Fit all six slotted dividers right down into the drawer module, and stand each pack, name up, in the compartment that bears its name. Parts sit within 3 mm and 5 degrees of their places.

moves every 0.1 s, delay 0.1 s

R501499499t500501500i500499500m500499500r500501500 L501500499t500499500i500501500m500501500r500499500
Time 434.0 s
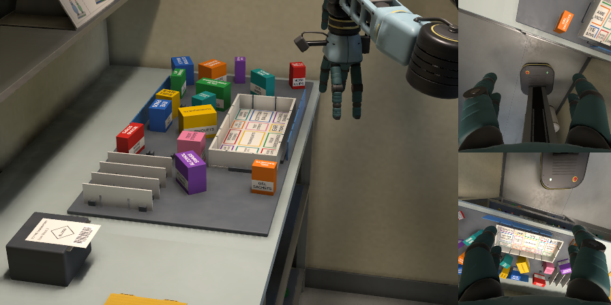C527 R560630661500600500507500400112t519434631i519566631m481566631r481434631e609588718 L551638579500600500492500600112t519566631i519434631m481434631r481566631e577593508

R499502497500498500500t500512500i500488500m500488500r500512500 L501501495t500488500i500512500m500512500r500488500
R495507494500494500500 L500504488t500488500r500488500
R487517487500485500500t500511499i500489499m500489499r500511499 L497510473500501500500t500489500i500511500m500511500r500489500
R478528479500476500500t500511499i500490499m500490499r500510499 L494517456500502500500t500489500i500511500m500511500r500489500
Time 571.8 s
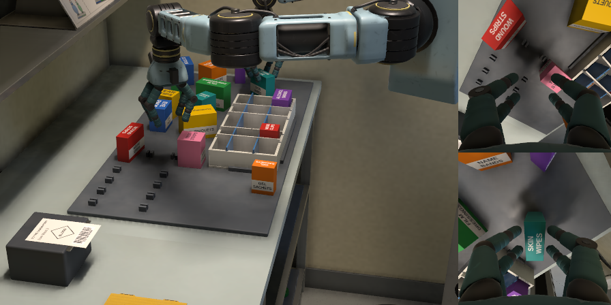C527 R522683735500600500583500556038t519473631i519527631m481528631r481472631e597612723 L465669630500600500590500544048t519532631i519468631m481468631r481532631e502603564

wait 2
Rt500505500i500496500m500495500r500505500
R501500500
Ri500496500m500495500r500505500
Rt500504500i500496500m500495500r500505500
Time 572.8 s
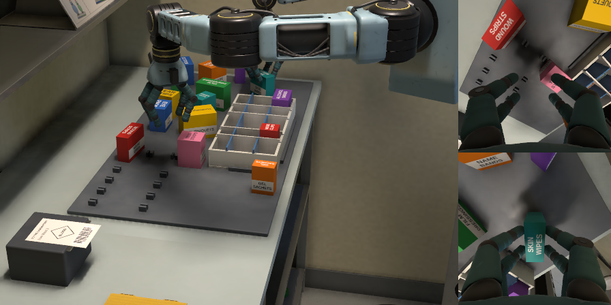C527 R522684735500600500583500556029t519478631i519523631m481522632r481478632e597613723 L465669630500600500590500544048t519532631i519468631m481468631r481532631e502603564

R496462488500508500500t500504499m500493498r500507498
R491447476500516500500i500495498e495475499
R483443457500528500500
R477449442500538500500i500495499
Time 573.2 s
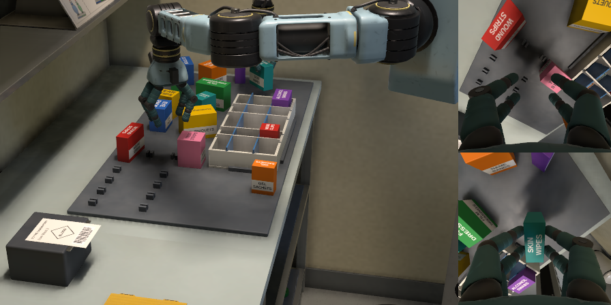C527 R521673732500600500588500548027t519479630i519522631m481521631r481479631e597609724 L465669630500600500590500544048t519532631i519468631m481468631r481532631e502603564

R472465430499546500500
R470481427499548500500
R474497435499543500500
R479508448500535500500
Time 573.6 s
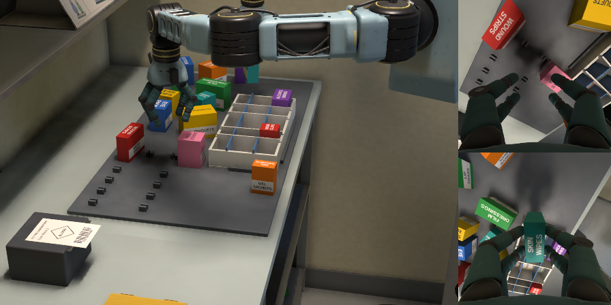C527 R512662712500600500600500505027t519479631i519522631m481521631r481479631e590603720 L465669630500600500590500544048t519532631i519468631m481468631r481532631e502603564

R488515467500523500500
R494516482
R499513492
hold
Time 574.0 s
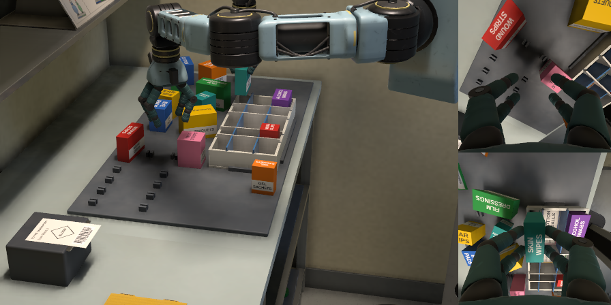C527 R508666701500600501598500480027t519479631i519522631m481521631r481479631e584605713 L464669630500600500590500544048t519532631i519468631m481468631r481532631e502603564

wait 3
R501499500
hold
hold
R501501501
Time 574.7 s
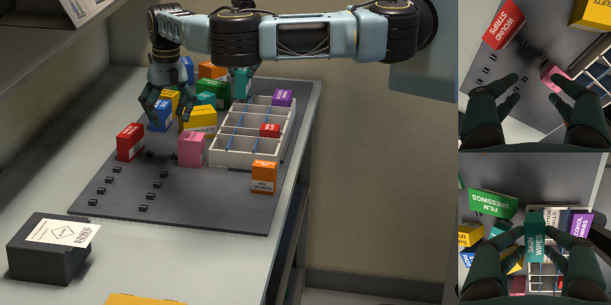C527 R508668701500600500598500480027t519479631i519522631m481521631r481479631e583606713 L465669630500600500590500544048t519532631i519468631m481468631r481532631e502603564

R501504501500501501500
R503512499
R503520498
R503527498499500500500
R501530500
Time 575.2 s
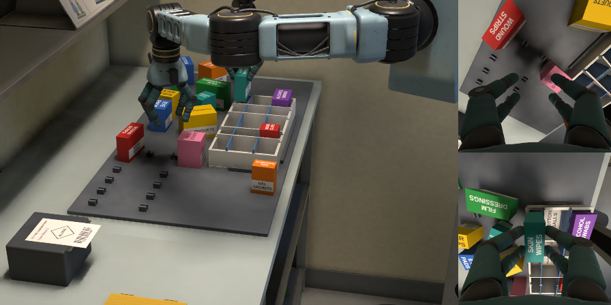C527 R508671701500600500598501479027t519479631i519522631m481521631r481479631e584607713 L465669630500600500590500544048t519532631i519468631m481468631r481532631e502603564

R501528501
R501524501
R501518500500500500500
R502512500
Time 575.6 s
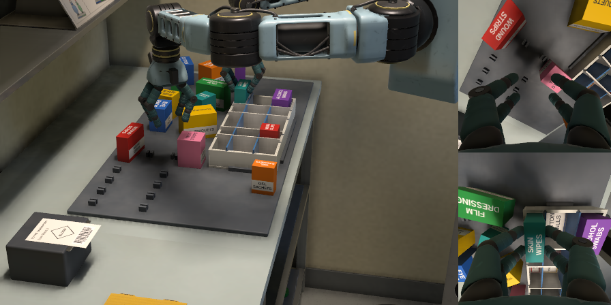C527 R508680701500600499598500479027t519479631i519522631m481521631r481479631e583612711 L464669630500600500590500544048t519532631i519468631m481468631r481532631e502603564

hold
hold
R501501500
R501500500
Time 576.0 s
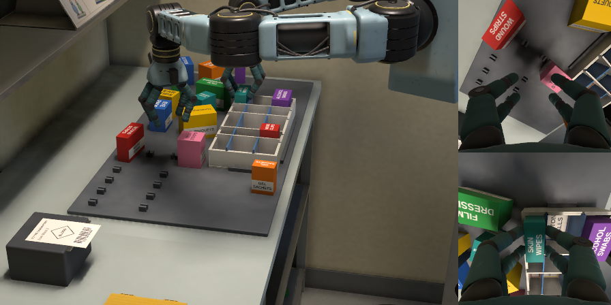C527 R508682701500600499598500479027t519479631i519522631m481521631r481479631e583612711 L465669630500600500590500544048t519532631i519468631m481468631r481532631e502603564

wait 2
Rt500502500i500497499m500497499r500503499
R502497500t500499500i500499500m500499500r500499500
R502492500t500498500i500502500m500502500r500498500
R503485502500499500500t500496500i500504500m500504500r500496500
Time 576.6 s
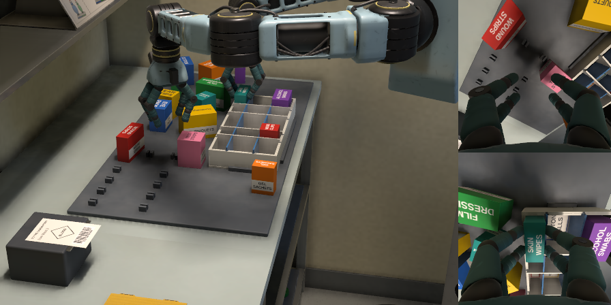C527 R508682700500600500598500479027t519478631i519522631m481522631r481478631e583613711 L465669630500600500590500544048t519532631i519468631m481468631r481532631e502603564

R509477510500495500500t500490500i500511500m500512500r500489500
R518474520500490500500
R531477536500482500500
R542484550500475500500t500497500m500503500
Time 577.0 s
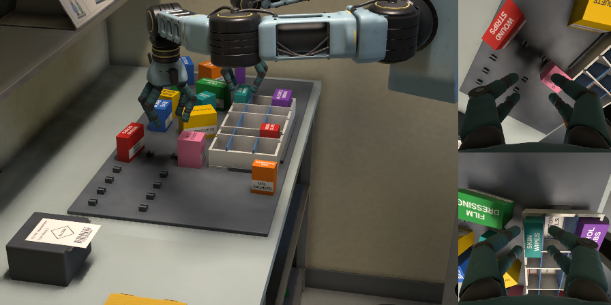C527 R509677703500600500599500483044t519469631i519530631m481530631r481469631e585610714 L464669630500600500590500544048t519532631i519468631m481468631r481532631e502603564

R550490561500470500500r500499500
R555493567500467500500
R557495570500466500500
R558495570501465500500
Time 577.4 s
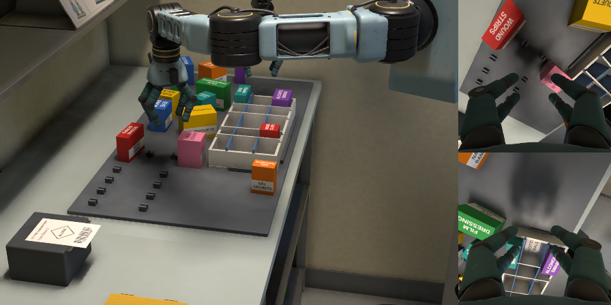C527 R522673719499600500599501511050t519467631i519533631m481533631r481467631e598607725 L465669630500600500590500544048t519532631i519468631m481468631r481532631e502603564

R556495568501466500500
R552495562501468500500
R542496550501475499500
R530497536500482499500
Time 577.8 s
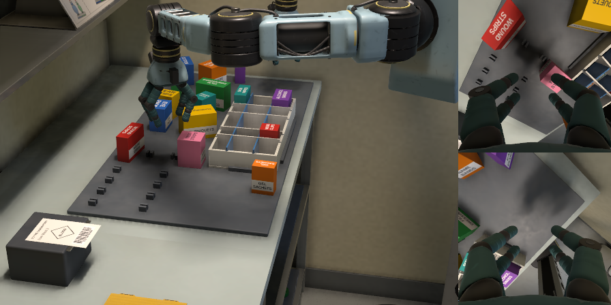C527 R538672740499600500589501545050t519467631i519533631m481533631r481467631e615606733 L465669630500600500590500544048t519532631i519468631m481468631r481532631e502603564

R518498521500489499500
hold
hold
R502500500
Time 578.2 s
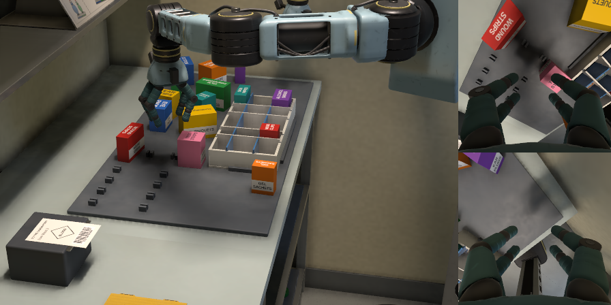C527 R546671750500600500581501558050t519467631i519533631m481533631r481467631e621606734 L465669630500600500590500544048t519532631i519468631m481468631r481532631e502603564

hold
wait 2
B500500501
B501500508
B501501522
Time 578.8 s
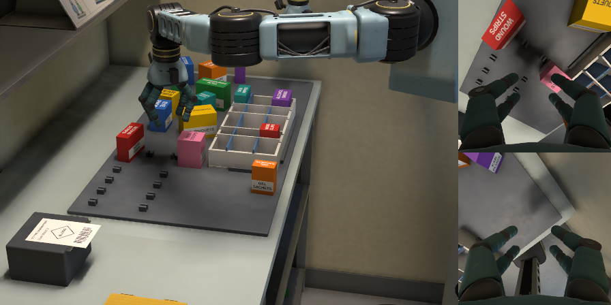C527 R546671750500600500581500559050t519467631i519533631m481533631r481467631e621606734 L465669630500600500590500544048t519532631i519468631m481468631r481532631e502603564

B502501539
B503501553
B505501564
B505502571
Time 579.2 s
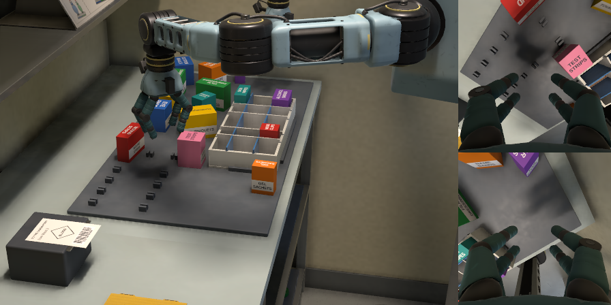C527 R529671741500600500573500568050t519467631i519533631m481533631r481467631e608606734 L462669612500600500584500554048t519532631i519468631m481468631r481532631e506603553

B505502575
B505502575
B505502571
B504502563
